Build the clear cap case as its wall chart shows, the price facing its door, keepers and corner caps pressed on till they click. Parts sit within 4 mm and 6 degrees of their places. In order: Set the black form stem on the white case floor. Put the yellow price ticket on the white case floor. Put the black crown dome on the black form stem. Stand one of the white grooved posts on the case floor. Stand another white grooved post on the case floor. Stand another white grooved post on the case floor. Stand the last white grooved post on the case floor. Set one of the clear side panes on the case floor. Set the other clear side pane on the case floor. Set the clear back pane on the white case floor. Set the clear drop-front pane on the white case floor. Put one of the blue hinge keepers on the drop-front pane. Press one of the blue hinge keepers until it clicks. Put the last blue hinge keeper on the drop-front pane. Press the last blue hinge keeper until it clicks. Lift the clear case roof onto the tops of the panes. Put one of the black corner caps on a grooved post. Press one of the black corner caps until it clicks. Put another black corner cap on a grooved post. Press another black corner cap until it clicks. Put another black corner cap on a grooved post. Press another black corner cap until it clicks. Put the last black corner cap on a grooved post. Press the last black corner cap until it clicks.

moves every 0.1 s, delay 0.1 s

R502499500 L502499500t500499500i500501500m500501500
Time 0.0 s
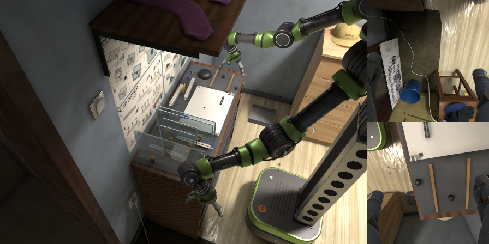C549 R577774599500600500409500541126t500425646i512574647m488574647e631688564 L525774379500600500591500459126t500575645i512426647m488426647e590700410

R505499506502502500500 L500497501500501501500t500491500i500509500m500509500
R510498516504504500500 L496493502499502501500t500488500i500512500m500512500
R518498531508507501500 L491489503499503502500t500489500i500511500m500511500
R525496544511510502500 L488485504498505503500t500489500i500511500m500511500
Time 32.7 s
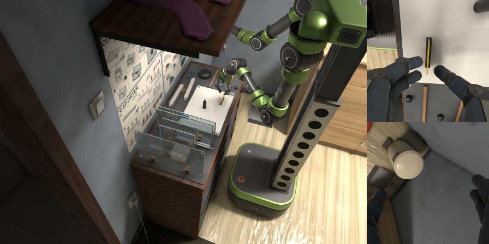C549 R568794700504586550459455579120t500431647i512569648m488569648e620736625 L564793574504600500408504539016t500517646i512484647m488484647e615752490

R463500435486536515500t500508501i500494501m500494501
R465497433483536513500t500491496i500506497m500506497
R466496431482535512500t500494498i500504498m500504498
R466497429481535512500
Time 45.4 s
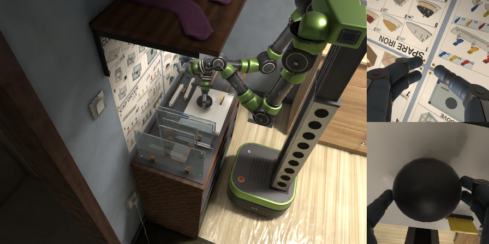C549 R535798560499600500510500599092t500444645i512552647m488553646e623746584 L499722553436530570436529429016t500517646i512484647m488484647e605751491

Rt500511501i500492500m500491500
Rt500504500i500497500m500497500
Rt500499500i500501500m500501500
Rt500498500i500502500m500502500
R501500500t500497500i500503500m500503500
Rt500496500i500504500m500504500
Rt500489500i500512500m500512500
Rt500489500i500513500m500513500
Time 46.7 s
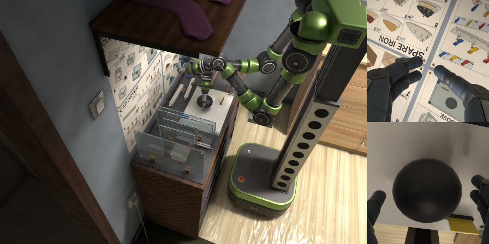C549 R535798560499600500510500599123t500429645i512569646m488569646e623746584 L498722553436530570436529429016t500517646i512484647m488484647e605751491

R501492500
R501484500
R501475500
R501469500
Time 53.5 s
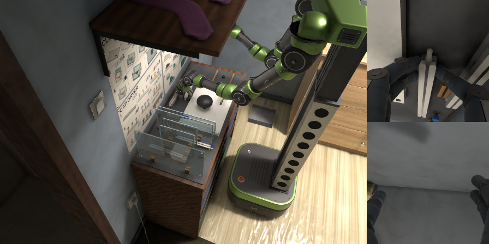C549 R552757679465538585490408537122t500429645i512569646m488569646e639750598 L506813585517595525405509528016t500516645i512483647m488482647e581739513

hold
hold
R502487503502498500500 L501491499
R503473508503497500500 L501483499501499500500
R505454515505496501500 L501472497505495501500
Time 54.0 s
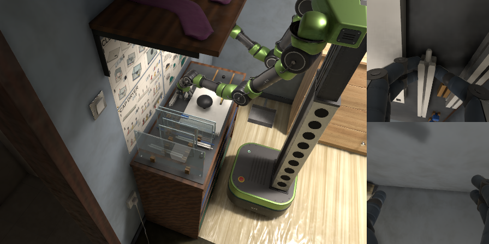C549 R552756680465538585489408537122t500429645i512569646m488569646e639750598 L506813585517595525405509528015t500515644i512483646m488482647e581739513

R507442520506495501500 L500466494510491502500
R508434522507495501500 L501466489518484503500
R509434522507494501500 L502467485525479504500
R508443518507495501500 L503468481529475504500
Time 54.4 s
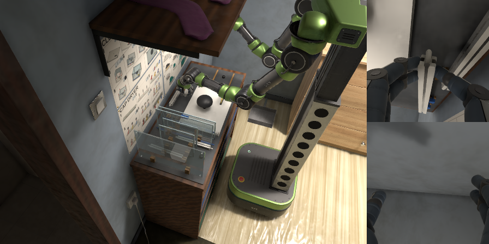C549 R553739686460533585488405530122t500429645i512569646m488569646e635749602 L506803584512593535402505520015t500515644i512483646m488482647e586743508

R506456513505496500500 L503465480531474504500
R504474507 L503464478532474502500
R502487503 L503463477532475501500
R501496501501500500500 L501463477533475500500
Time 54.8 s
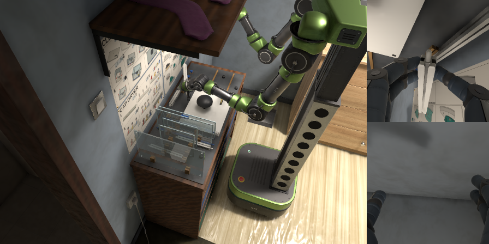C549 R555723691455527585487404524122t500429645i512569646m488569646e630746608 L507790577490572568401499487015t500515644i512483646m488482647e604751493

L500463477534476500500
L499464476534477499500
L499465476535478498500
L498465476535479496500t500478490m500522491
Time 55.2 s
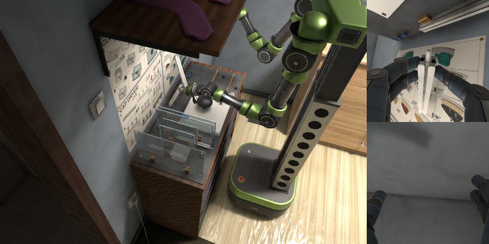C549 R555722692455527585487404523122t500429645i512569646m488569646e630746608 L506779571471547584407507464015t500515644i512483646m488482647e613752487

L497464476536480495500
L497462475537482495500
L497460475537482494500
L497458474537483494500
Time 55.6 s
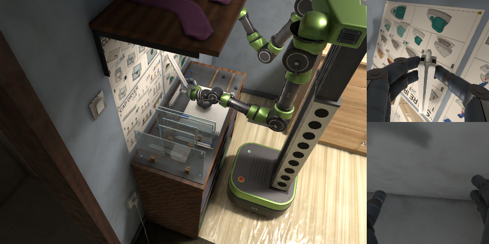C549 R555722692455527585487404523122t500429645i512569646m488569646e630746608 L505766563452513587418529450015t500515645i512483646m488482647e622752482

L496457473537483494500
L496456472538483494500
L497456471538483494500
L498456470538483495500
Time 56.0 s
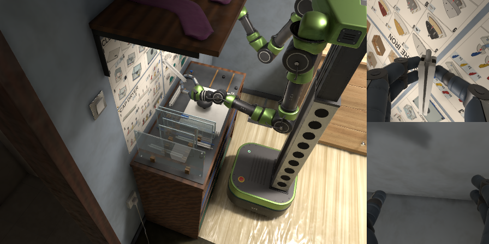C549 R555722692455527585487404523122t500429645i512569646m488569646e630746608 L503750553433479572433559455015t500515645i512483646m488482647e628752478

L498456470538483496500
L499457471538483497500
L499459472538484498500
L500462473538484500500
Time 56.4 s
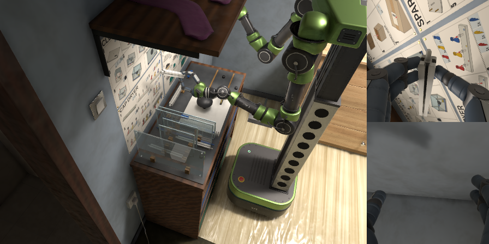C549 R555722692455527585487404523122t500429645i512569646m488569646e630746608 L502736544422459547442576470015t500515645i512483646m488483647e629752477

L500463474538484501500
L501464475538484503500
L501464476538484504500
L501466477538484505500
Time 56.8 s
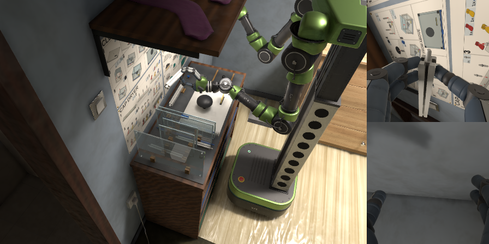C549 R555722692455527585487404523122t500429645i512569646m488569646e630746608 L501724534417446510445583495015t500515645i512483646m488483647e626752478

L500466477538484505500
L500466478537483506500
L500466478537483507500
L501467478537483507500
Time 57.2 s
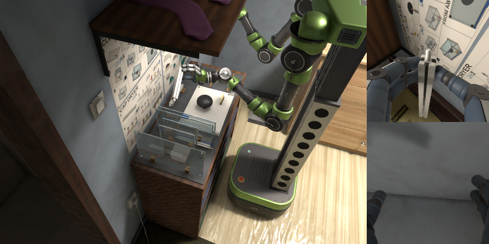C549 R555722692455527585487404523122t500429645i512569646m488569646e630746608 L501712526422445471439577520015t500515645i512483646m488483647e618752484

L501468478537483507500
L501469478536483507500
L501469477536483508500
L501468477536483508500
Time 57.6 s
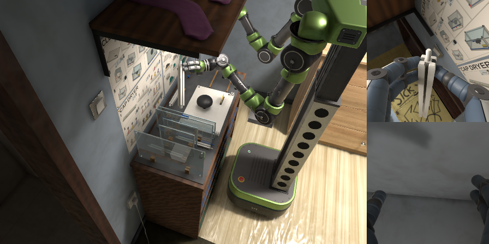C549 R555722692455527585487404523122t500429645i512569646m488569646e630746608 L502702518435460435427559536015t500515645i512483646m488483647e607751494

L501468476536483509500
L500468476536483509500
L501469475535482509500
L501468476535482510500
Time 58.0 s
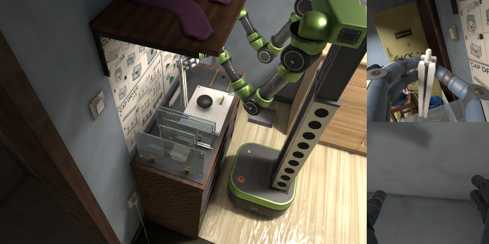C549 R555722692455527585487404523122t500429645i512569646m488569646e630746608 L502692510454487412415534540015t500515645i512483646m488483647e594746506

L502469477534483511500t500478491i500521491m500522490
L502472480530485510500
L502477484523488508500
L502485490514493505500
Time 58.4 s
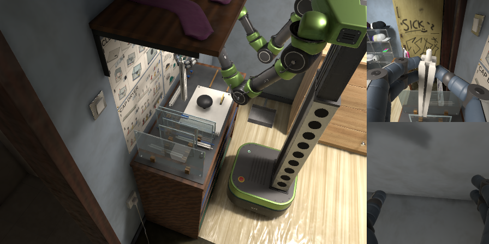C549 R555722692455527585487404523122t500429645i512569646m488569646e630746608 L503683502472518406405509530015t500516645i512484646m488483646e579738515

hold
L501497498502499501500
hold
hold
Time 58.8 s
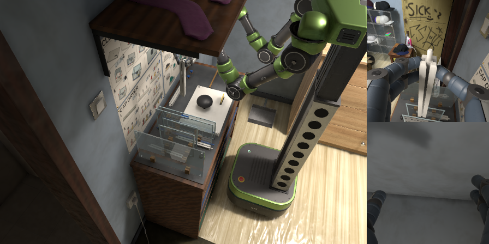C549 R555722692455527585487404523122t500429645i512569646m488569646e630746608 L503680500476529407403501525016t500517646i512484646m488484646e573734517

L501500499
R501502499e499503500 L501503498e500503500
R501509499e499509500 L501509498e500509500
R501517499e499517500 L501517498e499517500
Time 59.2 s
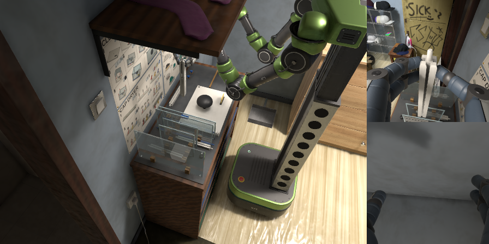C549 R555723692455527585487404523122t500429645i512569646m488569646e630746608 L503680500477529407403501525016t500517646i512484646m488484646e573734517

R501524499e500524499 L501525499e500524499
R501531499e502527498 L501532499t500476489i500519491m500520491e502529498
R501530499e501528499 L501531499e502529499
R501529499e501528499 L501529499e501528499
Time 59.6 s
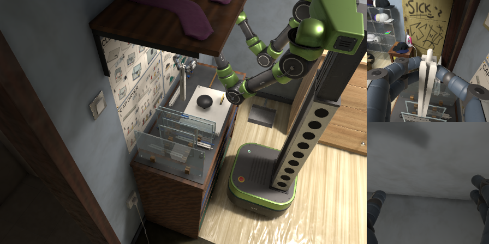C549 R555732692455527585487404523122t500429645i512569646m488569646e631753608 L503689500477529407403501525015t500517645i512484646m488484646e574741517

R501526499e500527500 L501526499e499526500
R501526499e499526500 L501526499e499526500
R501526499e499526500 L501526499e499526500
R501525499e499526500 L501525499e499526501
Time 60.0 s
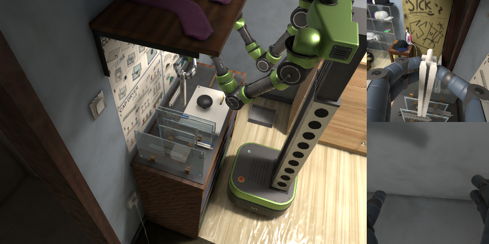C549 R555742692455527585487404523122t500429645i512569646m488569646e631765607 L503700500477529407403501525015t500517645i512484646m488484646e574753517

R501525499e499526500 L501526499e499526500
R501525499e499526500 L501525499e499526501
R501525499e499526501 L501525499e499526501
R501524499e498526501 L501525499e498526501
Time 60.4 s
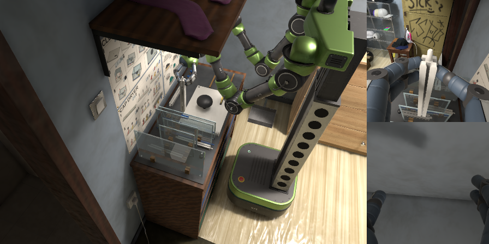C549 R555751692455527585487404523122t500429645i512569646m488569646e631774607 L503708500477529407403501525015t500517645i512484646m488484646e574762517

R501521499e497526502 L501522499e497524502
R500515499e496521503 L501516499e496519503
R500508499e496513502
hold
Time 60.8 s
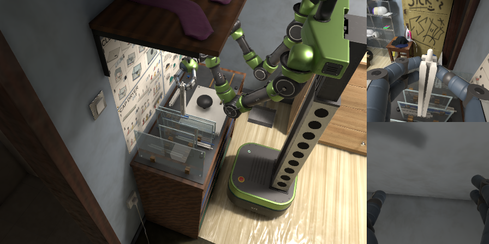C549 R555757692455527585487404523122t500429645i512569646m488569646e630781608 L503715500477529407403501525015t500517645i512484646m488484646e573769517

hold
hold
L499511499
R501500499 L497523501501501500500
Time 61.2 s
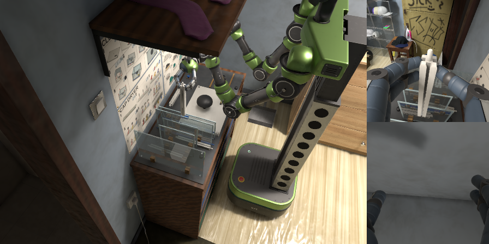C549 R555757692455527585487404523122t500429645i512569646m488569646e630781608 L503715500477529407403501525015t500517645i512484646m488484646e573769518

L493537502
L491545503
L490551503501502501500
L490554503
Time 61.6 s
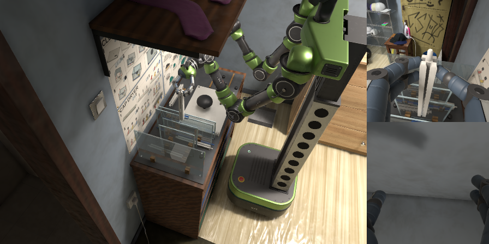C549 R555757692455527585487404523122t500429645i512569646m488569646e630781608 L500727501476529408403501525015t500517645i512484646m488484646e577773514

L490555503501502501500
L489555503501502500500
L489554503501502500500
L490551503
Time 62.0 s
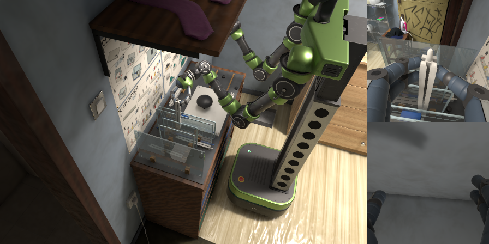C549 R555757692455527585487404523122t500429645i512569646m488569646e630781608 L496745502474530408404500528015t500517645i512484646m488484646e585778508

L492544503
L494534502501501500500
L496520501
L499509500
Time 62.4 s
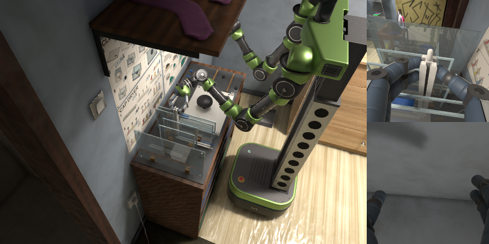C549 R555757692455527585487404523122t500429645i512569646m488569646e630781608 L493760503473531409404500529015t500517645i512484646m488484646e589781504

hold
L501500499500501500500
hold
hold
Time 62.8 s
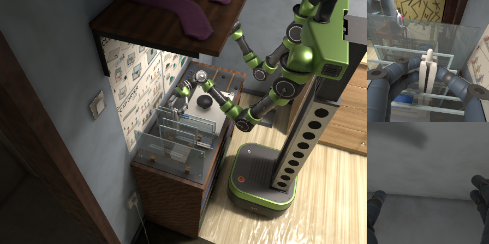C549 R555757692455527585487404523122t500429645i512569646m488569646e630781608 L493761503472531409404500529015t500517645i512484646m488484646e589781504

hold
L501501499
L500503499500500501500
L500505499500501501500
L500505499
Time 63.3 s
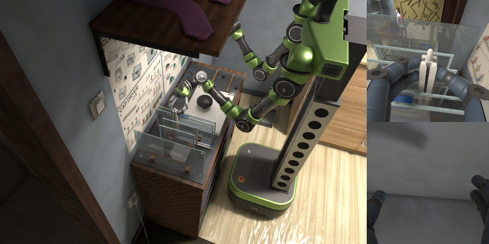C549 R555758692455527585487404523122t500429645i512569646m488569646e630781608 L493762503472531409404499530015t500517645i512484646m488484646e590781504

L501505499
L501506499
L501506499
L501506499
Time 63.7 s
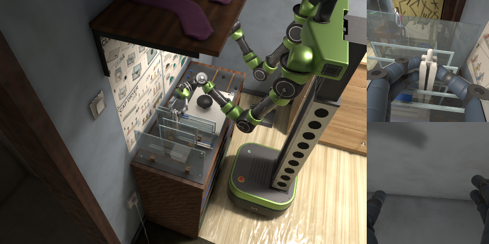C549 R555757692455527585487404523122t500429645i512569646m488569646e630781608 L493764503471530409405499530015t500517645i512484646m488484646e591782503

L501505499
hold
hold
hold
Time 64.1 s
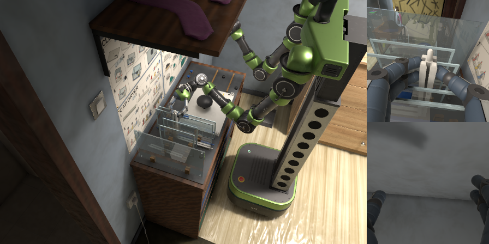C549 R555757692455527585487404523122t500429645i512569646m488569646e630781608 L493766503471530409405499530015t500517645i512484646m488484646e591782503

hold
L507499497
L513499494
L518499492
L520499491
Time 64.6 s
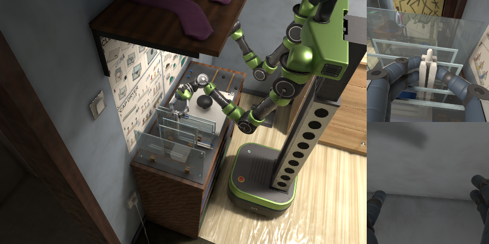C549 R555758692455527585487404523122t500429645i512569646m488569646e630781608 L495766502471531409405499531015t500517645i512484646m488484646e593782502

L520499491
L518499492
L513500494
hold
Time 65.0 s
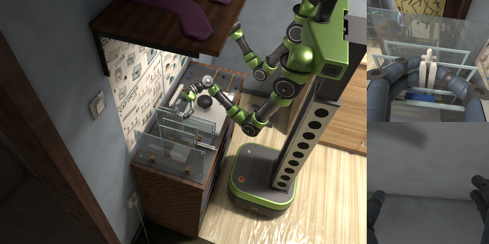C549 R555757692455527585487404523122t500429645i512569646m488569646e630781608 L502766500470531410405499531015t500517645i512484646m488484646e599784498

hold
hold
hold
hold
L505499497
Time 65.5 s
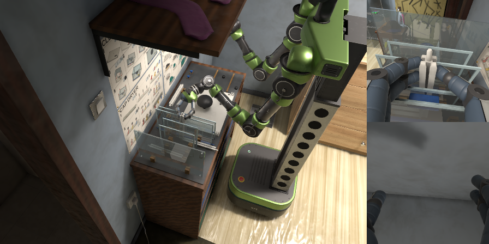C549 R555758692455527585487404523122t500429645i512569646m488569646e630781608 L502766499471530409405499531015t500517645i512484646m488484646e599785498

L510499495
L516500492
L519500491t500476488i500519492m500519492
L516500493
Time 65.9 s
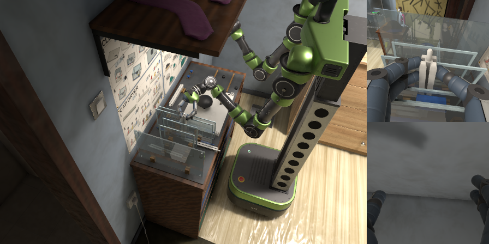C549 R555757692455527585487404523122t500429645i512569646m488569646e630781608 L506766498470531410405499531015t500517645i512484646m488484646e602786496

hold
hold
hold
hold
L499491499
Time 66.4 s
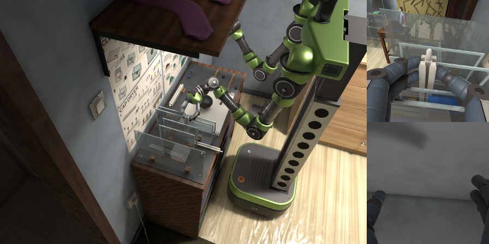C549 R555758692455527585487404523122t500429645i512569646m488569646e630781608 L508766497471530409405499531015t500516645i512484646m488484646e604786495

L497481500
L497469500
L498461501
L500449500
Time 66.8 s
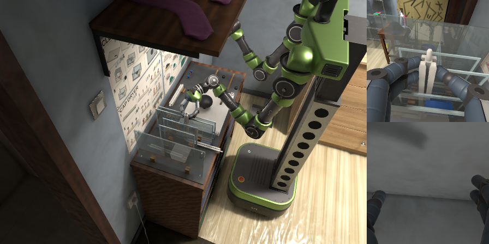C549 R555757692455527585487404523122t500429645i512569646m488569646e630781608 L508761497471530409405499531015t500516645i512484646m488483646e601785496

L502438499
L503430498
L504427498
L504426499
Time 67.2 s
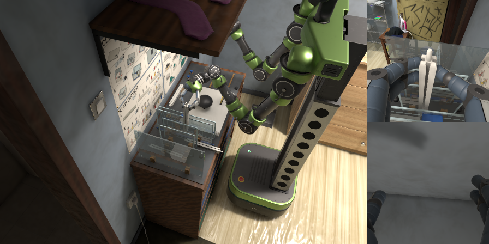C549 R555757692455527585487404523122t500429645i512569646m488569646e630781608 L508742497471531409405499531015t500516645i512484646m488483646e593782503

L504429504499502501500
L507443525498512502500
L511462548497522503500
L515486566497530503500
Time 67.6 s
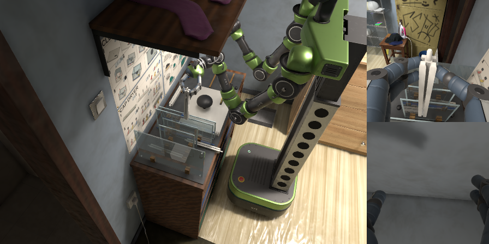C549 R555758692455527585487404523122t500429645i512569646m488569646e630781608 L508719499467530410406499534015t500516645i512484646m488483646e581774514

L517505572497533501500
L518520573498533500500
L517529571498532499500
L516534571498532498500
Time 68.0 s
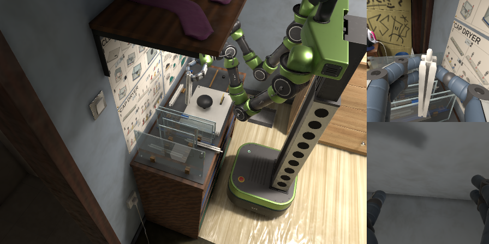C549 R555758692455527585487404523122t500429645i512569646m488569646e630781608 L512717523437526427424499565015t500516645i512484646m488483646e590776518

L516536570498532498500
L517536570499532498500
L517536570499532498500
L517536570499531498500
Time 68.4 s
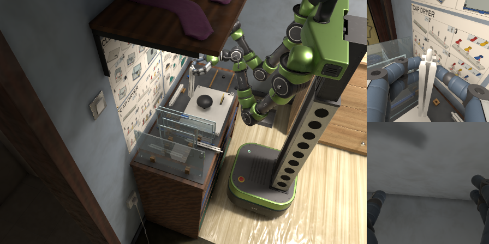C549 R555758692455527585487404523122t500429645i512569646m488569646e630781608 L517728548415526454452502588015t500516645i512484646m488483646e601781513

L517537569499531498500
L518537568500531498500
L518537568500530498500
L518537568501530499500
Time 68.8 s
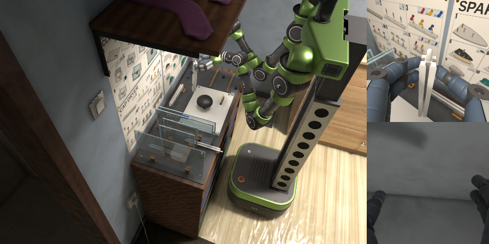C549 R555758692455527585487404523122t500429645i512569646m488569646e630781608 L523742576404528490491504599015t500516645i512484646m488483646e607784507

L518536568501529499500
L517535563501526499500
L515534554501522499500
L511533536501515499500
